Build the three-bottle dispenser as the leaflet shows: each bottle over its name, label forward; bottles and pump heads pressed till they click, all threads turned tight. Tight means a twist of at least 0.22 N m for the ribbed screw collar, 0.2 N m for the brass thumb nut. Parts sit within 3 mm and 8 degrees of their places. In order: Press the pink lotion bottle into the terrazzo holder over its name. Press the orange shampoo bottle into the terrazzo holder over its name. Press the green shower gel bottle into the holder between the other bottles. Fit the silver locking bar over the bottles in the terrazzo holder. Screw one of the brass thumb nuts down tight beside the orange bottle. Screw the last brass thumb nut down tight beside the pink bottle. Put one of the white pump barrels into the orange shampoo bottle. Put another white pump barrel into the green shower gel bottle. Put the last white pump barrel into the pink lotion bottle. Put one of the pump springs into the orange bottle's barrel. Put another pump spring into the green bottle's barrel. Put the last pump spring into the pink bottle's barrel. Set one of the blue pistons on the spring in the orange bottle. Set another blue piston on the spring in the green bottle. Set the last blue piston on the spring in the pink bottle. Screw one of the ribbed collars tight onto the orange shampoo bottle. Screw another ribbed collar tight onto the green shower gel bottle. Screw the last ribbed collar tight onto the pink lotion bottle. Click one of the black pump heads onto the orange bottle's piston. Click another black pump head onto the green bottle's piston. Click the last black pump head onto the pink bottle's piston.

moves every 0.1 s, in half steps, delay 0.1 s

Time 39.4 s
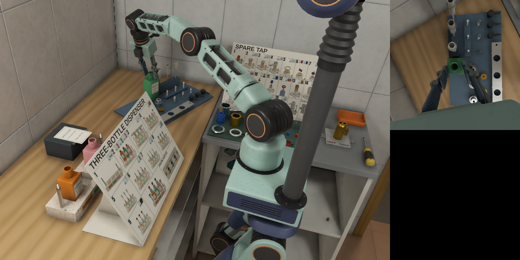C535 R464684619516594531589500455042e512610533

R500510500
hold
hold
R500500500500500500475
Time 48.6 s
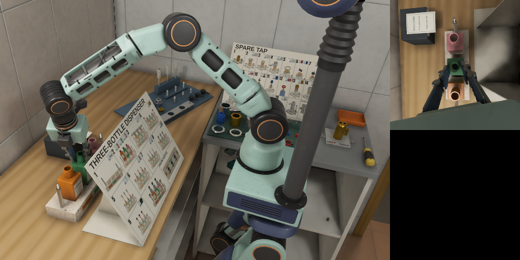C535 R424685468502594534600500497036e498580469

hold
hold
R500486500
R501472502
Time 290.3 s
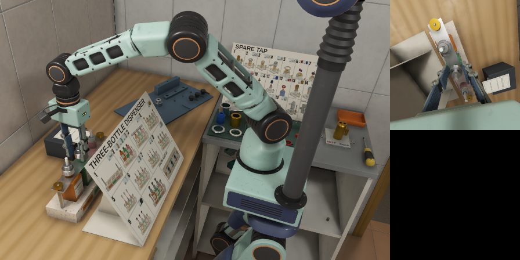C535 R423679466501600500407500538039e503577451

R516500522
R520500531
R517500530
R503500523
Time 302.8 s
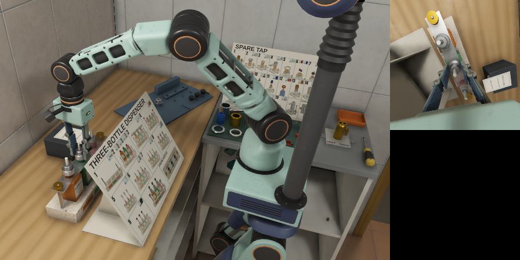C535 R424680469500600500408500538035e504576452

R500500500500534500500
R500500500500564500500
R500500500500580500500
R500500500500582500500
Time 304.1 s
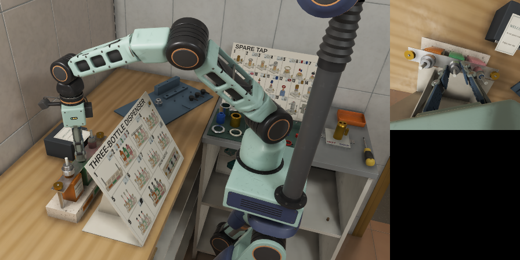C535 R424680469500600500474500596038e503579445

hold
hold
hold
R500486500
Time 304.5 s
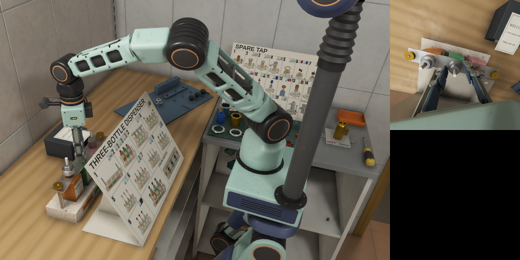C535 R424680469500600500475500597046e503579445

R501468502
R501440506
R500422515
R501426539
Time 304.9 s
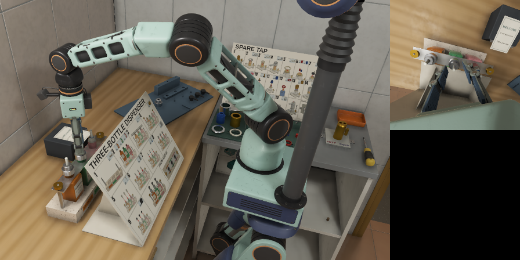C535 R424671470500600500475500597046e505577446

R500444561
R501478589500498500500
R505508609
R515526617e478512544
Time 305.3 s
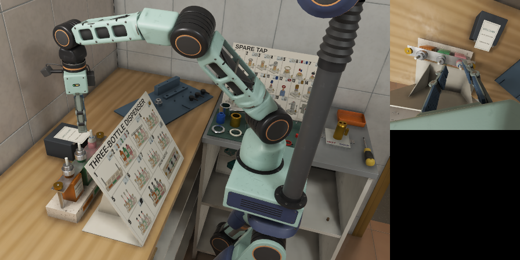C535 R425662486500600500474500596046e506574452

R522530619500498500500e480512545
R530532617e484508550
R536532620500498500500e488508553
R539532618
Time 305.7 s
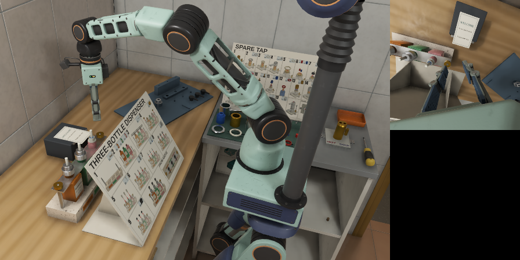C535 R430668512500600500473500596046e502577463

R540532614501498502500
R542530615503498501500
R543530616502498499500
R543530616
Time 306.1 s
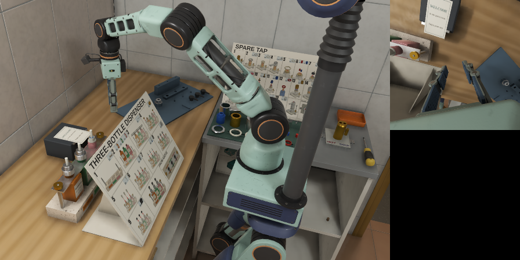C535 R440675537500600500471500596046e499579476

R545530616500498500500
R544530614
R545532616503498501500
R544532614503498501500
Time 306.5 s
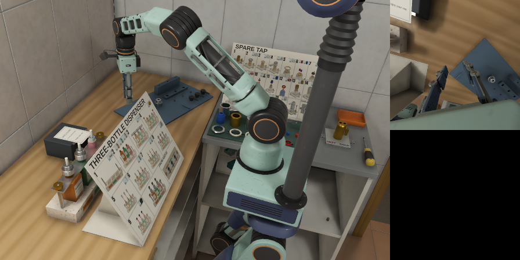C535 R449682562501600499470501595046e498586492

R548530612503498501500
R552532613
R555532609501498502500
R558532599
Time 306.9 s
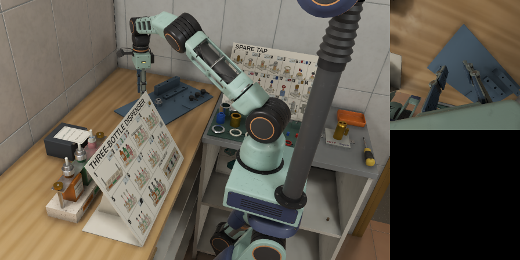C535 R462690590500600499468501595046e501599515

R558530584503498501500
R551528563
R543528545
R529528527
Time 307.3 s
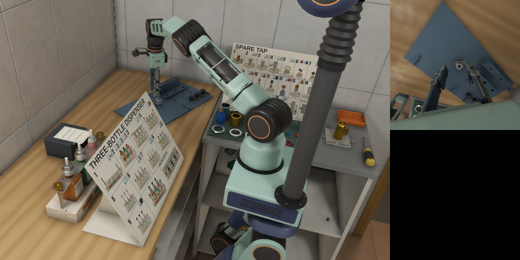C535 R473697605500600500467500594046e506606526

R514528513
R504520505
R501512502
hold
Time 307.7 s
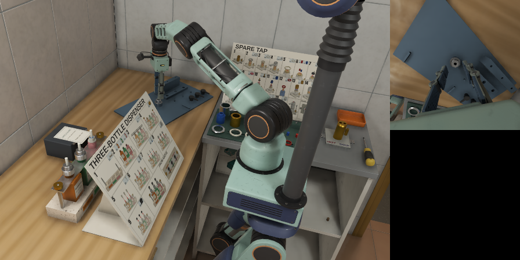C535 R475701607500600500467500594046e506608527

hold
hold
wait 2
R497510499499500498500
R496522500
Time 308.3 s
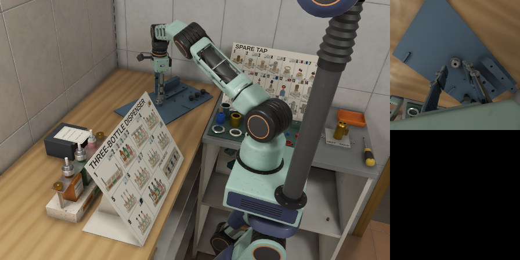C535 R475701606500600500467500594046e506608527

R496534502
R498540501498498501500
R500536500
R501526502
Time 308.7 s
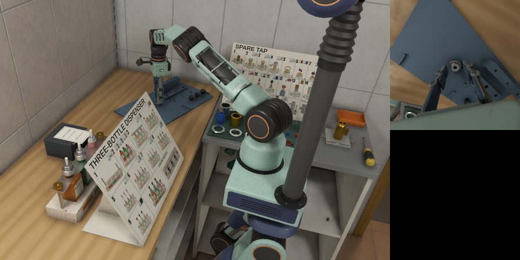C535 R475708606501600499466501594046e506613529

R500516500
R500510500
hold
hold
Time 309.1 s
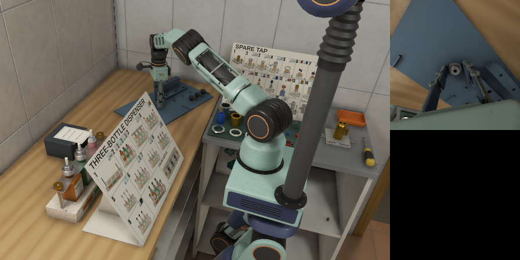C535 R474712606500600499466501594046e505615530

R500500500502500499481
hold
hold
hold
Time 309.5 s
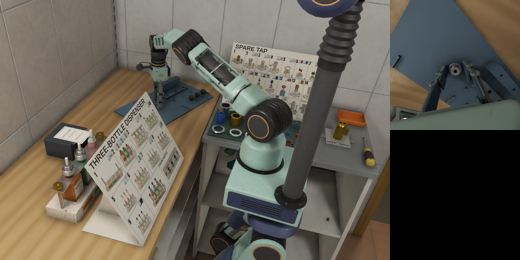C535 R474712606501600500466500594046e505614529

hold
hold
hold
hold
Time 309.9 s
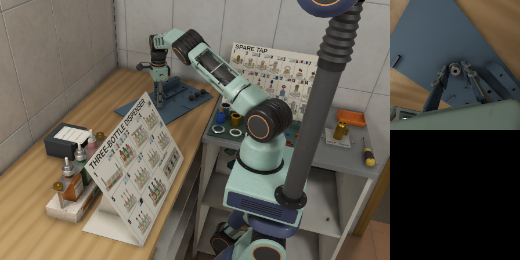C535 R474712606501600500466500594035e505614529

hold
hold
R500498500
R500490500
R500480500
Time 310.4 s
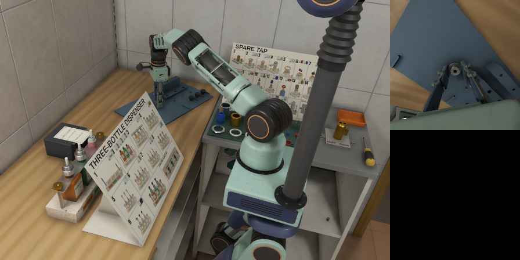C535 R474712606501600500466500594035e505614529

R500474500
R500476500
R500482500
R500490500
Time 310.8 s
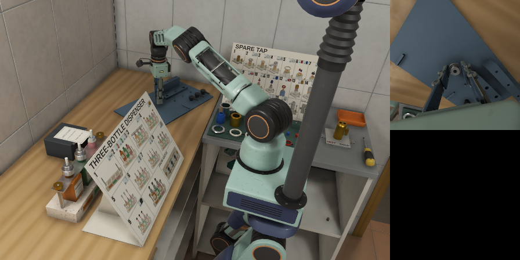C535 R474707607501600500466500594035e506612528

R500496500
hold
hold
R495496489
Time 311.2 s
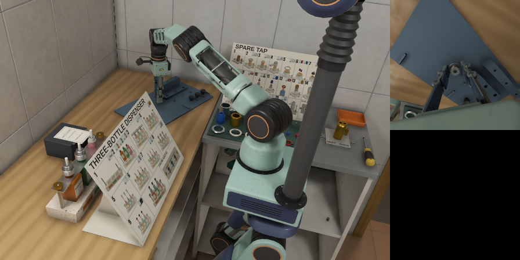C535 R475706607501600500466500594035e506611528

R491490473
R481480451e479462457
R472472429499498498500e475452441
R463464409e476442428
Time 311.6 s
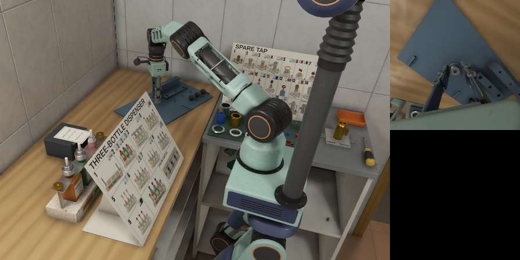C535 R472703599500600500466500594035e503606523

R462460396499498498500e481436419
R460458391498498501500e489438418
R458458392497498499500
R458458392497496499500
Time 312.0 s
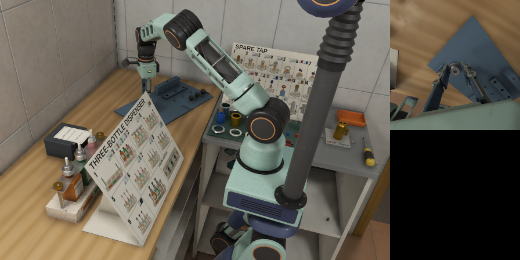C535 R462693574500600500464500593035e499589501

R458458392
R458458392499498498500
R458458392499498498500
R458460392
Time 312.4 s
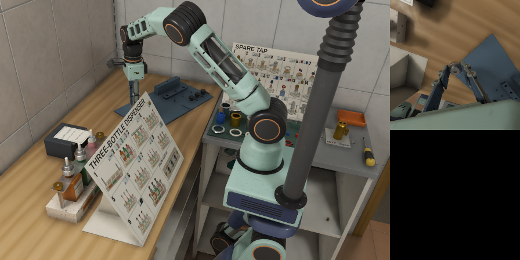C535 R453684550501600500462500593035e501580485

R458458392498498501500
R460458391497496499500
R460460391
R458460392500498500500
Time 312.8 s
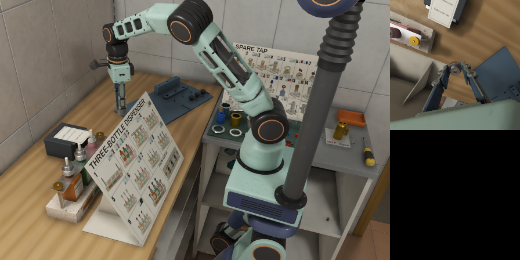C535 R443675526501600500461500592035e505574471

R459458394500498500500
R458458392498496501500
R460460395
R461464404
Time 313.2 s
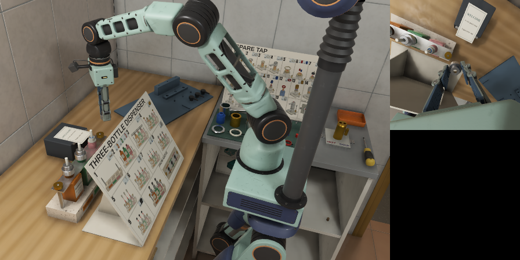C535 R435667505500600500459500591035e507572463

R468470414499498498500
R476488439
R485506461
R492528482
